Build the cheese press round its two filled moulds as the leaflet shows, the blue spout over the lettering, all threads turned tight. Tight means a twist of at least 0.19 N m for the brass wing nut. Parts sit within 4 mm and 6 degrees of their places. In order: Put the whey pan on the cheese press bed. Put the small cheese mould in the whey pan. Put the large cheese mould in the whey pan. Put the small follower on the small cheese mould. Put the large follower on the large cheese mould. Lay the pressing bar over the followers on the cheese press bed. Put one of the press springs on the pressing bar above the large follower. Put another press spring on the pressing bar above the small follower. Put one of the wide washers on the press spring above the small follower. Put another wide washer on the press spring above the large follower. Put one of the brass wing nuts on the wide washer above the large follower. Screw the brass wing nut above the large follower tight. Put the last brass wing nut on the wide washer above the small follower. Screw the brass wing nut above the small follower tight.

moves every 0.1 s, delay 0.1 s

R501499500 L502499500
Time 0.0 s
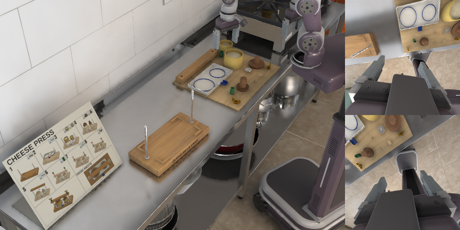C540 R646767723500600500584500555094e696662715 L562758682500600500583500555094e616661667

B498502497
B494506489
L501499499 B488512478
B483519467
R501499496 B477525457
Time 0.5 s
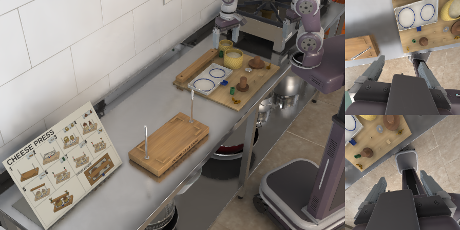C540 R648767720500600499587500549094e697662708 L561758684500600499587500550094e615661665

B473530448
B469535440
B466539433
B463542428
B461545424
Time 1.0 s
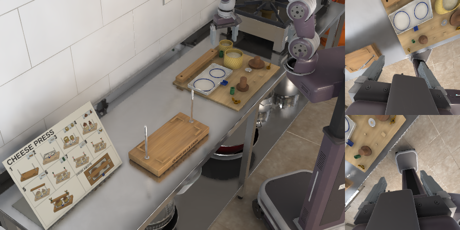C540 R652767704500600499596500528094e697662682 L559758689500600499596500529094e607661659

B460547421
B461547421
B461546422
B462544425
B463542428
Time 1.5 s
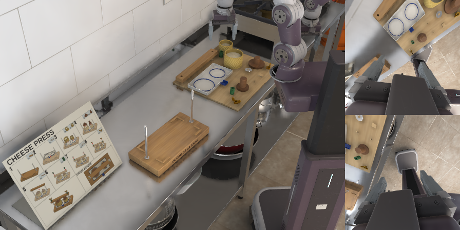C540 R651767684500600500600500499094e688662650 L558758697500600499600500500094e596661654

B466539433
B470535441
B474530449
B478524458
B483518467
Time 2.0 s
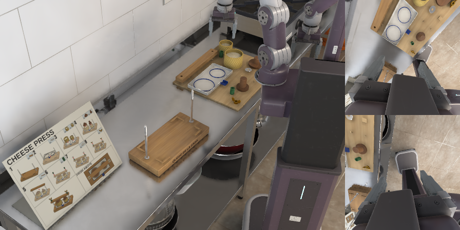C540 R647767671500600500597500478094e676662629 L559758703500600500598500478094e587661653

B488512479
B494505490
hold
hold
hold
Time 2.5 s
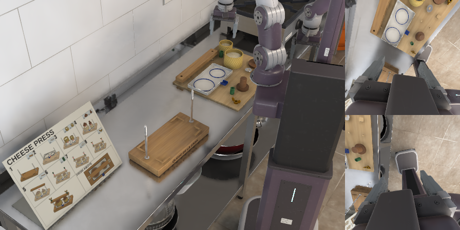C540 R647767668500600500597500474094e674662625 L560758704500600500597500474094e585661653

hold
hold
hold
hold
hold
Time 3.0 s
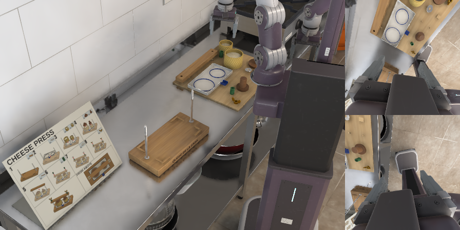C540 R647767668500600500597500474094e674662626 L560758704500600499597500475094e585661653

hold
L497511505500502500500
L493524511500504500460
L490536518500506500460
L487544523500507500460
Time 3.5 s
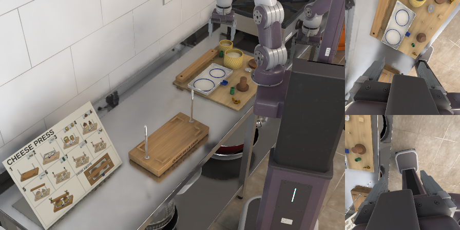C540 R647767668500600500597500474094e674662626 L558765707500600499596500471076e583663657

L486549524501508500460
L486549524501508501463
L486549524501508501500
L486549524501508500500
L486549524501508500500
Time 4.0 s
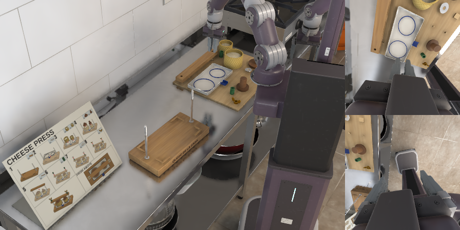C540 R647767669500600500597500474094e674662626 L550791721501600498590499457015e573681677

L486550524501508501500
L486549524501508501500
L487546523502507501500
L490535518502506501500
L493524511501504501500
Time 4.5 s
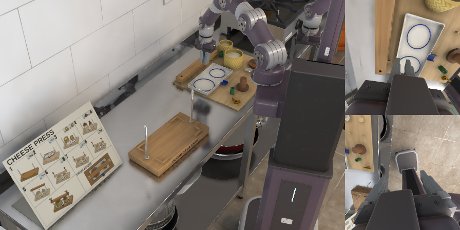C540 R647767669500600500597500474094e674662625 L542819734500600498583499444015e565711692

L496513506501502500500
L498506503501501500500
L499502501
hold
hold
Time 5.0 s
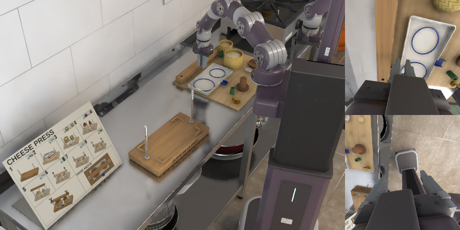C540 R647767669500600499597500474094e674662625 L541823736500600499582499442015e564716693

hold
hold
L501498499
L502497498
hold
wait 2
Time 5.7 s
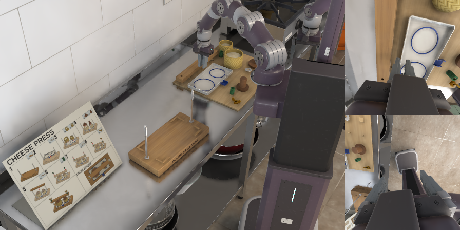C540 R647767668500600500597500474094e674662625 L541823736500600499582499442015e564716693

L500509499
L500520498501500501500
L500524498
L501521499
L501515499
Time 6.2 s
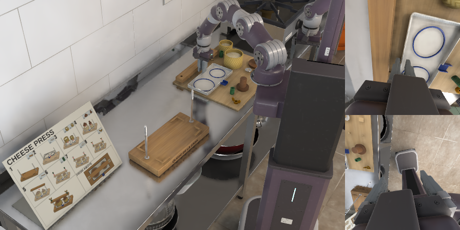C540 R647767669500600500597500474094e674662625 L541832736500600499582500442015e563723695

L501509499
hold
L500499499
L500498499500501500485
hold
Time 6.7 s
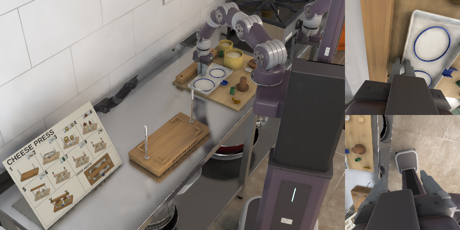C540 R647767668500600500597500474094e674662625 L541835736500600500581500442007e563726695

hold
hold
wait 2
L501484497
L501468493
L501454482
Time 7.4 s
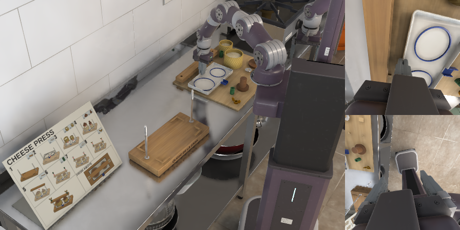C540 R647767669500600499597500474094e674662625 L541831736499600500581501441003e563724695

L502448469
L503447459
L503451454
L503454453
L502455452498501499500
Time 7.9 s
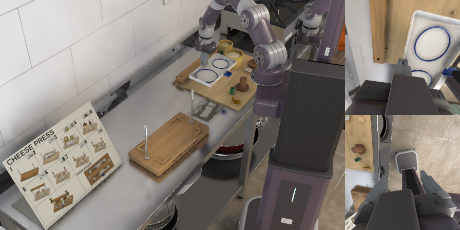C540 R647767668500600499597500474094e674662626 L542804715499600501581501441003e565690680

L500458450
L498461448
L495465446499500499500
L492469443499501499500
L489475441
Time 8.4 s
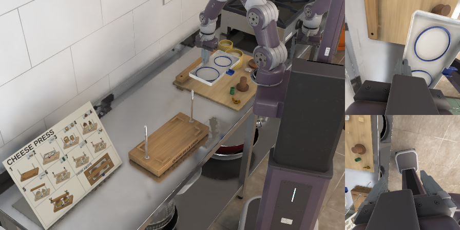C540 R647767668500600499597500474094e674662626 L540785687500600501579501439003e568670658

L486479440
L483484440
L481488440498500500500
L479492439
L478495440
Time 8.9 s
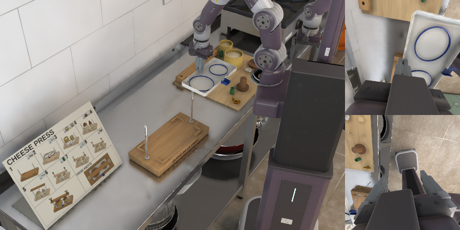C540 R647767668500600499597500474094e674662626 L530778656500600501579501438003e568664639

L476496440499500499500
L476498440
L476500440498500500500
L477501441
L477504442498500500500
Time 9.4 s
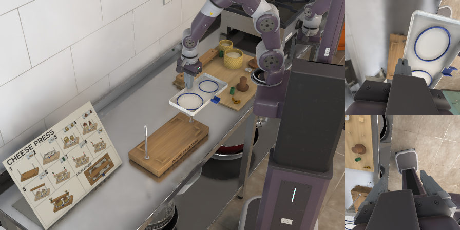C540 R647767668500600500597500474094e674662626 L519778628501600501578500438003e562665627

L477509442
L477515443499501500500
L478521445
L480530450
L483538457
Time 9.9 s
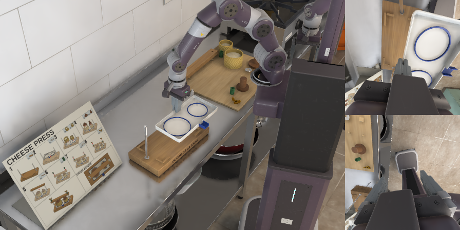C540 R647767668500600500597500474094e674662626 L505789596501600501577500436003e547678609

L488547468
L493551479498500500500
L497542489
L500529496
L502516500
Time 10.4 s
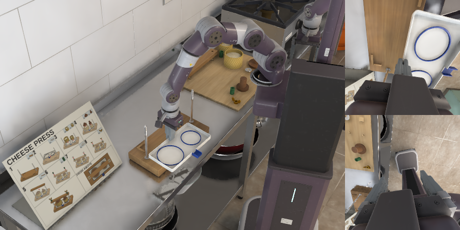C540 R646767668500600500597500474094e674662626 L501813585500600501577500436003e536696600

L502507501
L501501500
hold
hold
hold
hold
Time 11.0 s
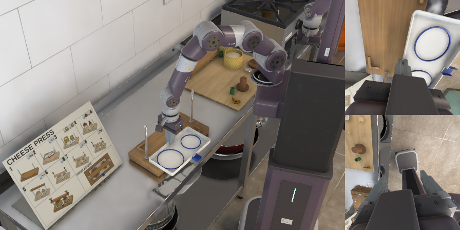C540 R647767668500600500597500474094e674662626 L501815586500600500577500436003e535698599

hold
L502497501
L502497502
L502498502499500499500
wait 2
L501497500499500500500
hold
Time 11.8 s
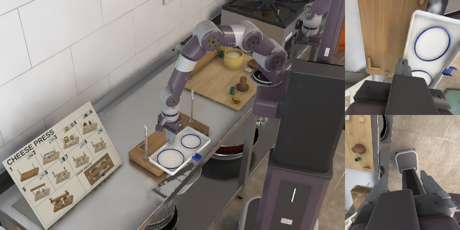C540 R647767668500600500597500474094e674662626 L501815586500600500577500436003e535698600

hold
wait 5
Re499501500 L508501513498500499500e495497507
L513504527497500498500
L515507541496500498500
L509509549495500497500
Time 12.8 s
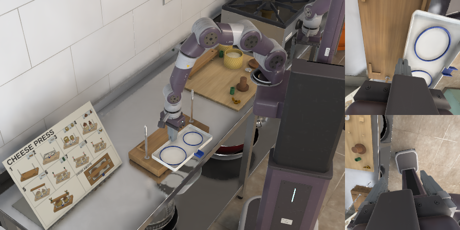C540 R647767668500600500597500474094e674662625 L505818596502600496577496437003e532697607

L490510546494500497500
L470510536495500497500
L465508525496500498500
L472506516
L485505508
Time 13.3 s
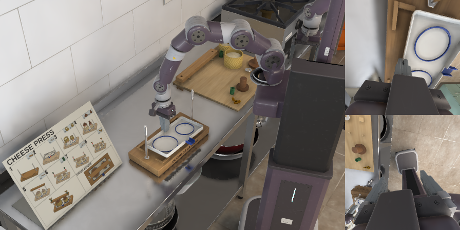C540 R646767668500600500597500474094e674662625 L493824614506599489577488438003e525707622

L497505503499500500500
L504503503
L504500505
L503501504501500499500
L501503502502500498500
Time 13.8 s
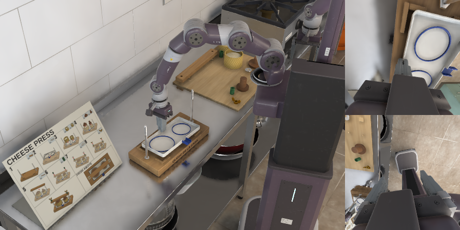C540 R647767668500600500597500474094e674662625 L492826615506599489577489437003e524709623

L500502503501499498500
L497500503500499499500
L497499503
L497499503500500501500
L499499502502500502500
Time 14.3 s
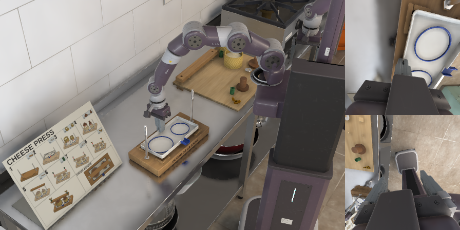C540 R647767668500600500597500474094e674662625 L490827616508599492577489437003e524711623

L500499501503500504500
L501499500503500504500
L502499499502500503500
L502499498
hold
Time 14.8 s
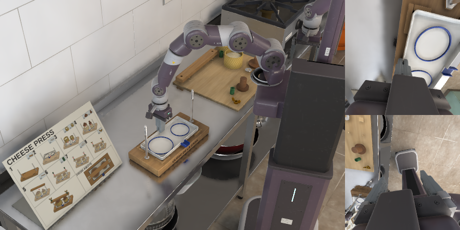C540 R647767668500600500597500474094e674662625 L490827616501600497577497437003e525709621

hold
L501498500
hold
hold
hold
L501499500500500500525
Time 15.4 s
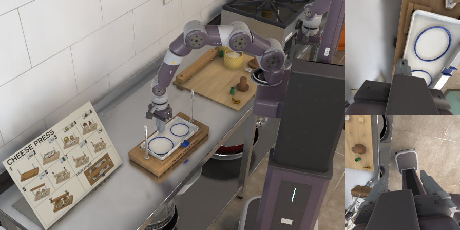C540 R647767668500600500597500474094e674662625 L490827616501600497577497437003e525709621

hold
L502499500500500500500
L501499500
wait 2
L503485501
L506471506500500500503
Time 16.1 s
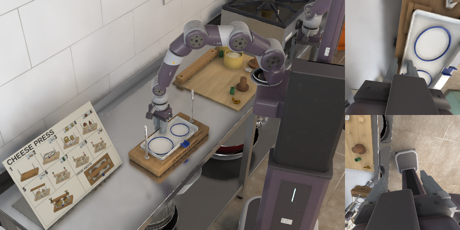C540 R647767668500600500597500474094e674662625 L490827616501600497577497437028e525709621

L512467524
L519472542500499500500
L523482554
L525491558
L526497559501499499500
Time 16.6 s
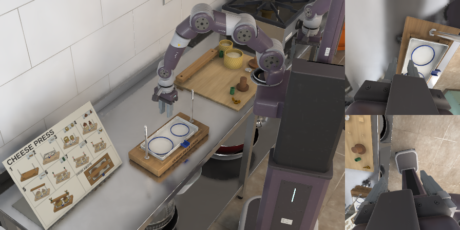C540 R647767668500600500597500474094e674662625 L499813635501600496578497437031e533694635

L526500559
L526501559501499500500
L526500559502499500500
L527500560502498500500
L526501560
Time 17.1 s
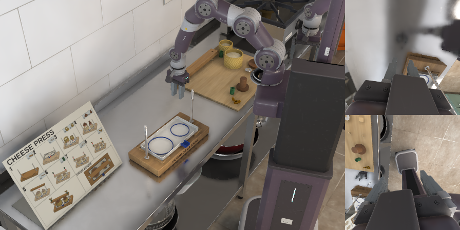C540 R647767668500600500597500474094e674662625 L512813666500600497579498439031e541693657

L526501560
L526501559501499500500
L526500559502499500500
L526500558502499499500
L526500558
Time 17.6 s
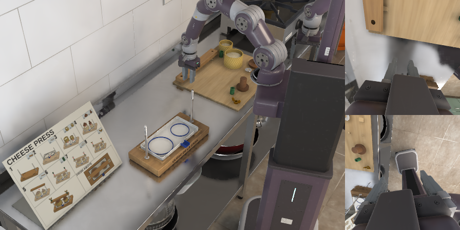C540 R647767668500600500597500474094e674662625 L525814699500600498580499440031e552698675

L525501557502499500500
L521501546
L516500534501499500500
L509499519
hold
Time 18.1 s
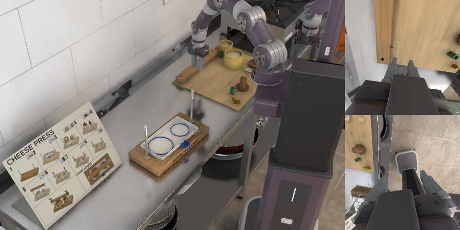C540 R647767669500600500597500474094e674662625 L535814723500600498581499442031e560704686

hold
hold
hold
hold
L500499498
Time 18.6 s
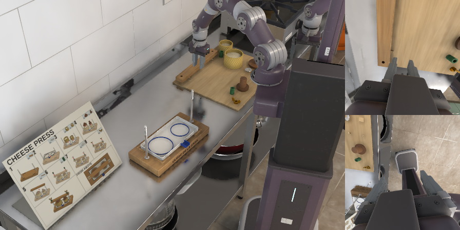C540 R647767668500600500597500474094e674662625 L535814724500600499581499442031e560704686

hold
L500499498
hold
hold
hold
B502499500
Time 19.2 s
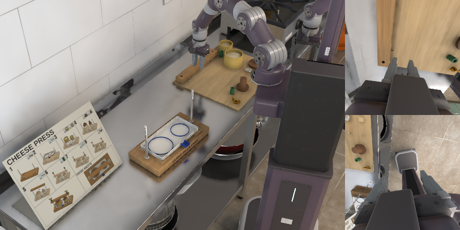C540 R647767669500600500597500474094e674662625 L535815723500600499581499442031e560704686

B510496500
B520493500
B531489500
B540485500
B548482500
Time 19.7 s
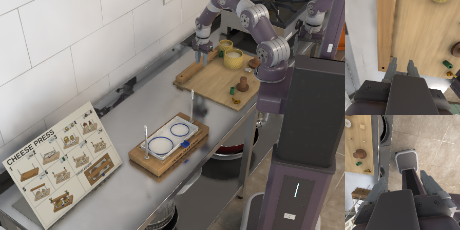C540 R654767679500600500597500474094e682662636 L542814734500600499581500442031e568704697

B554479500
B559478499
B562477499
B563477500
B561477500
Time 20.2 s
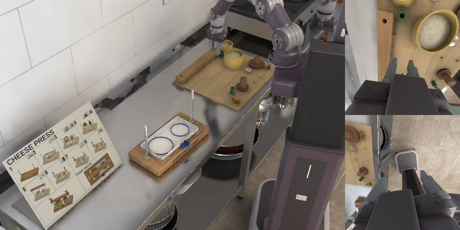C540 R675767707500600500596500474094e702662664 L563815762500600499581499442031e588704724

B558478500
B553480500
B547482500
B539486500
B530489500
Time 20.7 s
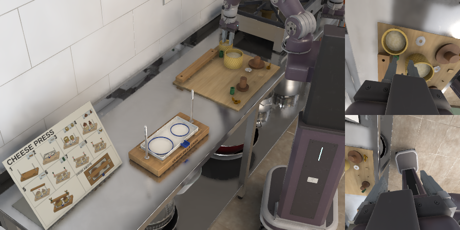C540 R692767731500600499596500474094e719662687 L580815786500600499581500442031e605704748

B520493500
B509496500
hold
hold
hold
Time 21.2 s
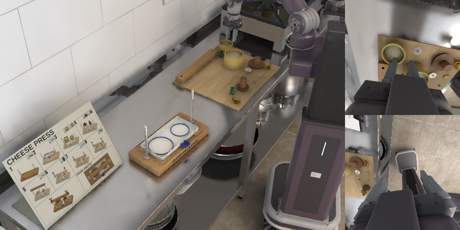C540 R695767734500600500597500474094e722662692 L583814790500600499581500442031e608704752

hold
hold
hold
hold
hold
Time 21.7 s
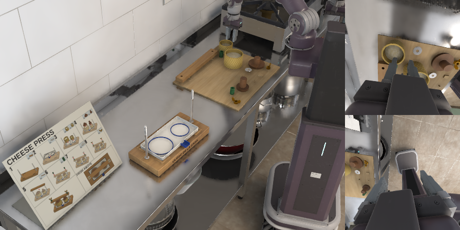C540 R695767735500600499596500474094e722662692 L583815790500600499581499442031e608704753

hold
hold
hold
hold
hold
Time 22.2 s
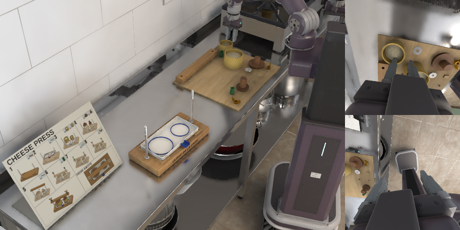C540 R695767735500600499596500474094e722662692 L583815790500600499581499442031e608704753

hold
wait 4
L503509499500501500500
L505520498
L504524498501501500500
L502522499
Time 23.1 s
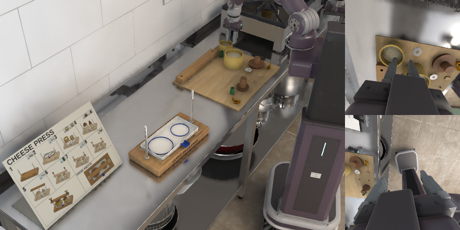C540 R695767735500600500596500474094e722662692 L584821790500600499581499441031e608709754

L500515499
L500508499
L501503498
hold
hold
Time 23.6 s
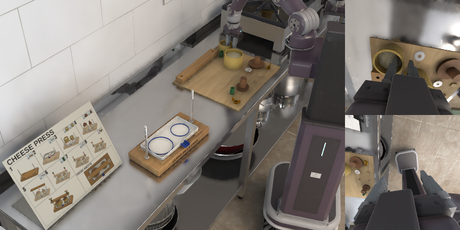C540 R695767735500600500596500474094e722662692 L584827790500600500580500441031e607713755

L500499499500500500469
hold
L501498499
hold
hold
